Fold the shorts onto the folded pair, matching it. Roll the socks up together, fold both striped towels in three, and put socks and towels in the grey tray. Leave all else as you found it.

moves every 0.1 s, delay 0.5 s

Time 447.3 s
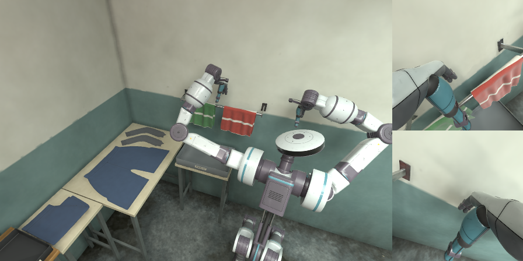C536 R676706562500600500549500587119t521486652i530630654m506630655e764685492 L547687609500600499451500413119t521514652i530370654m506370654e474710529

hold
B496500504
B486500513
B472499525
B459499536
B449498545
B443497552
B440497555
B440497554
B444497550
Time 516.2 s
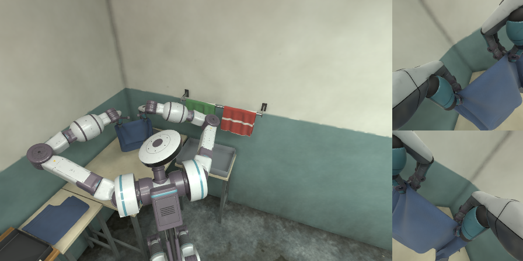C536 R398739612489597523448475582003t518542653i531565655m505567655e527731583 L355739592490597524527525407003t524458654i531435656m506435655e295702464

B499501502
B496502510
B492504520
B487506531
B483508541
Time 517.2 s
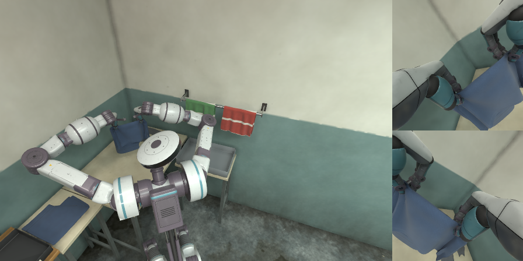C536 R388739605488597522444475579003t518542653i531565655m505567655e518731583 L346739583488597523532525409003t524458654i531434656m506435655e293702451

B467514577
B467514578
B467514578
B467514577
B469514574
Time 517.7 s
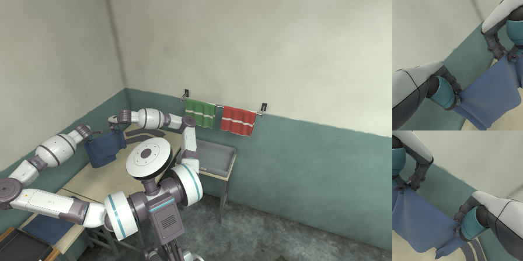C536 R344739564483597519426475562003t519542653i531565655m505567655e471731574 L308739531483597519554525420003t523458654i531435656m506435655e292702384

B471513570
B473512564
Ri497475488 Lt504461483 B476511556
B480509547
B484508539
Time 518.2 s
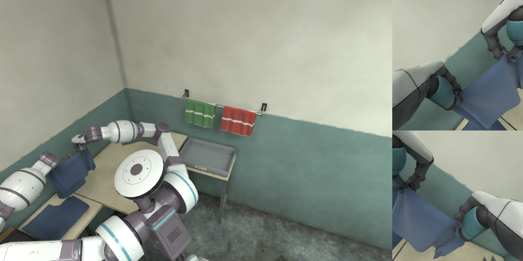C536 R311739510478597514412475540003t520543653i531565655m505567655e435731557 L286739470479597514573526437003t523458654i531435656m506435655e307702330

B489506529
Ri498474488 B493504518
B497501508
hold
Rt505538484
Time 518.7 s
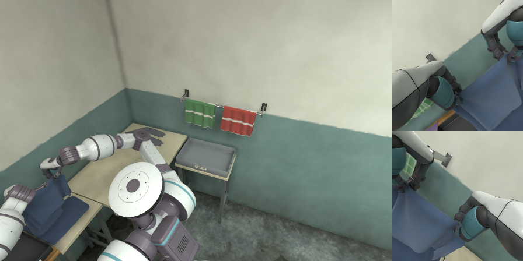C536 R296739458476597509405474519003t521543653i531566655m505566655e405731533 L280739413476597509586526455003t522458654i531435656m506434655e333702282

hold
hold
Rm501486494
Ri498473488
hold
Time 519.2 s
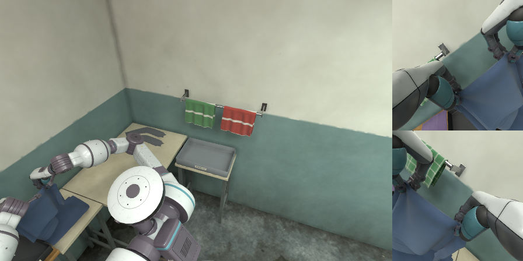C536 R294739445475597507404474513003t521543653i530566655m505566655e398731526 L281739398475597508588526461003t522458654i531435656m506434655e341702271

Rt505539483
Ri497473487m503487493
R500500500 L500500500
Rm502486493
hold
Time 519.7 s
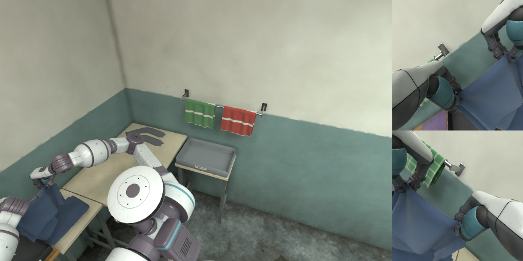C536 R294739445475597507404474513003t521542654i531566656m504565655e398731526 L281739399475597507588526461003t522458654i531435656m506434655e341702271

Rt504540483
hold
Ri497473487
hold
Rt504541483
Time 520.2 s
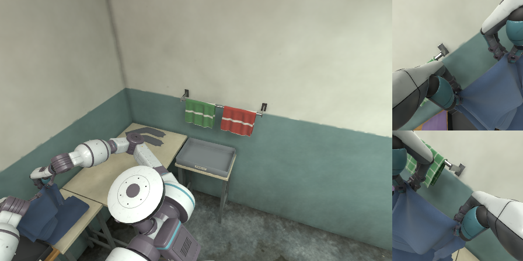C536 R294739445475597507404474513003t522542654i531565655m505565655e398731526 L281739399475597507588526461003t522458654i531435656m506434655e341702271

Ri498472487
hold
hold
Rt505541482m504486493
Ri498471487
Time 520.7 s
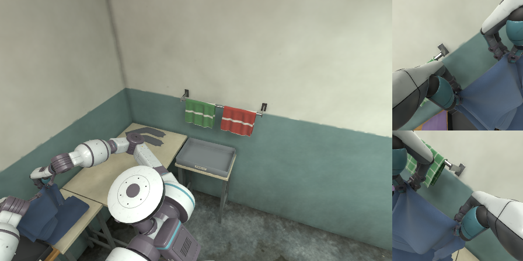C536 R294739445475597507404474513002t521542654i530566656m503564655e398731526 L281739399475597507588526461003t522458654i531435656m506434655e341702271

hold
hold
hold
hold
hold
hold
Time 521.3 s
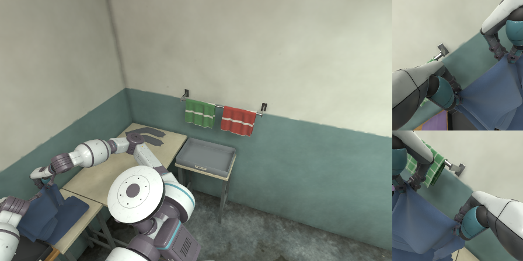C536 R294739445475597507404474513002t522541654i530564655m508564655e398731526 L281739399475597507588526461003t522458654i531435656m506434655e341702271

hold
hold
hold
hold
hold
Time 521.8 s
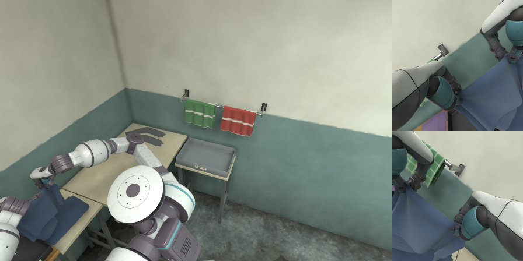C536 R294739445475597507404474513002t522541654i530564655m508564656e398731526 L281739399475597507588526461003t522458654i531435656m506434655e341702271

R501499503 L500499502
R502498507 L500498506
R502498513500501501500 L500498512500501501500
R502498517501502502500 L499498517500502502500
R501498520501502502500 L497497520500502502500
R500497523501502502500 L496497522501502502500
R499497524501502502500 L494498523501502502500
